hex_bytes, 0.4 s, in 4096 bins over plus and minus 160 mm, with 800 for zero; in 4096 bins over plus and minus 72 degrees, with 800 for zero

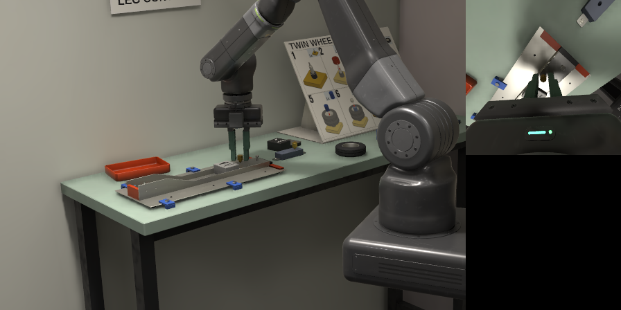R -6 496 1791, 0 100 -1, 99 0 -15, 19. Camera 535, -1 27 96, 100 5 0

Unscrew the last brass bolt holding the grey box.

80280280280B80ED55D2C
